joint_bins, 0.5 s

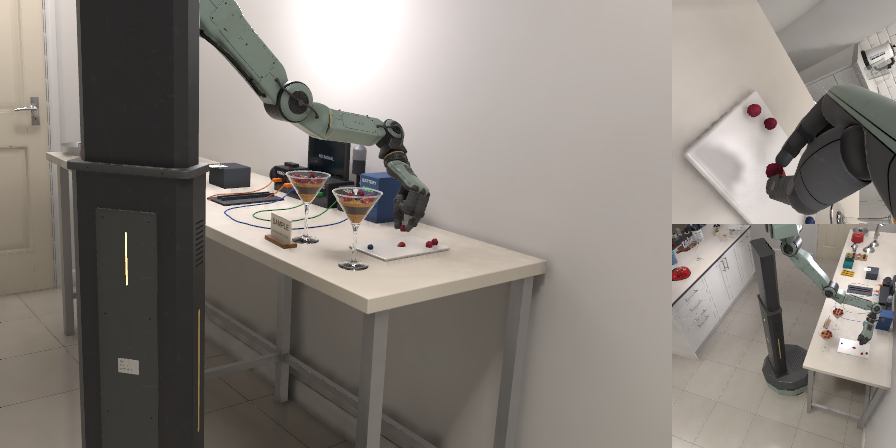R joints 44 39 42 -41 -93 76, 405 -496 58, -29 18 -94, -56 -83 2, 3, tips 19 41 148, 21 73 150, 8 52 88, -13 48 78. Torso joints 825. Base. Camera -1435 -651 478, 96 18 -23, 19 -98 5

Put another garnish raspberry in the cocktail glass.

128 119 153 126 120 113 3 128 128 128 128 128 128 128 128 128 128 128 128 128 128 128 128
